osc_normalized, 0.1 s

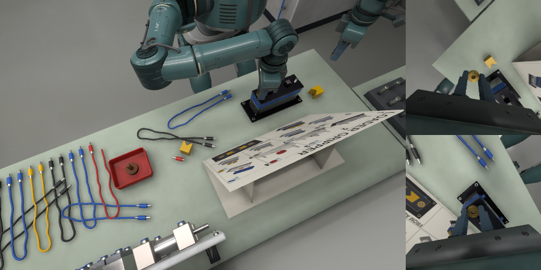R 395 -67 110, 1 1 -100, -89 45 0, 24. L 384 206 147, 0 0 -100, 59 -81 0, 24. Base. Camera 693 -379 667, -39 13 -91, 40 92 -4

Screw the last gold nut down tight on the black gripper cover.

[0.002, 0.002, 0.000, -0.001, 0.000, -0.029, 1.00, 0.000, 0.000, 0.000, 0.000, 0.000, 0.000, 1.00, 0.000, 0.000, 0.000]
